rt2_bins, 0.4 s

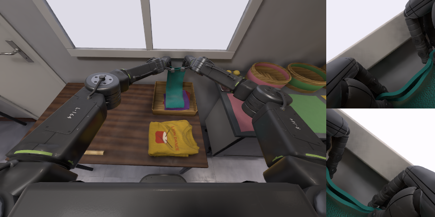R 768 -136 971, 47 16 -87, 87 7 49, 0, tips 13 28 106, 20 40 105, 4 40 106, -11 38 102, -23 40 92. L 773 -43 961, 43 -28 -86, -86 19 -48, 1, tips 13 -29 106, 18 -43 106, 5 -43 106, -11 -38 102, -23 -40 91. Base. Head 0 54. Camera 129 -1 1383, 59 0 -81, 0 -100 0

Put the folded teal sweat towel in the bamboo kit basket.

0 129 128 115 128 127 128 255 128 128 128 128 128 128 128 128 128 128 128 128 128 128 128 130 129 115 128 127 128 255 128 128 128 128 128 128 128 128 128 128 128 128 128 128 128 128 128 128 128 128
